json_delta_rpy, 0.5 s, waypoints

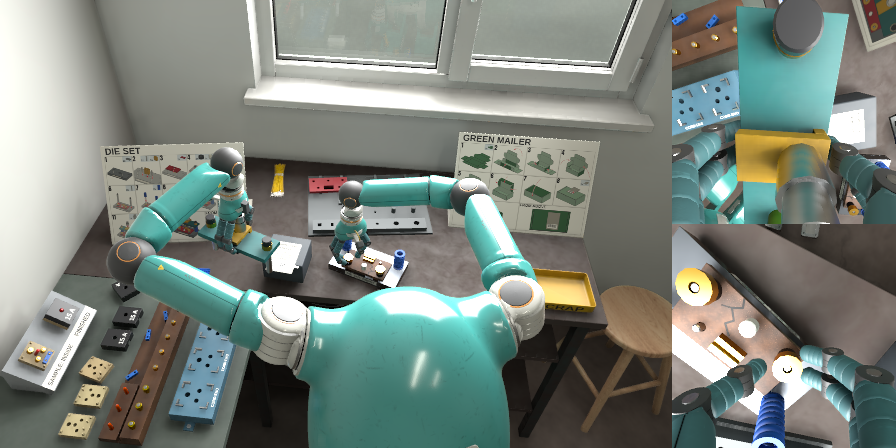R 522 36 812, 0 0 -100, -24 97 0, 30, tips 0 -25 145, 12 23 146, -12 23 147. L 455 334 989, 0 0 -100, 84 -54 0, 65, tips 0 41 145, 12 -41 146, -12 -41 146. Base. Camera -542 209 1979, 71 -9 -69, -12 -99 1

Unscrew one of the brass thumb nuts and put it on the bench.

{"right": {"position": {"x": -1.9, "y": 0.5, "z": -0.2}, "rotation": {"roll": -0.2, "pitch": -0.1, "yaw": -63.4}, "thumb": {"thumb_x": 0.0, "thumb_y": -0.1, "thumb_z": -0.1}, "index": {"index_x": 0.0, "index_y": 0.2, "index_z": -0.1}, "middle": {"middle_x": 0.0, "middle_y": -0.6, "middle_z": -0.4}}, "left": {"position": {"x": -0.7, "y": -0.4, "z": 4.3}, "rotation": {"roll": 0.0, "pitch": -0.1, "yaw": 0.0}, "grip": 0.40, "thumb": {"thumb_x": 0.0, "thumb_y": -46.7, "thumb_z": -18.9}, "index": {"index_x": 0.0, "index_y": 40.0, "index_z": -12.0}, "middle": {"middle_x": 0.0, "middle_y": 40.0, "middle_z": -11.1}}, "base": {"forward": 0.0, "left": -0.2, "turn_left": 0.0}}
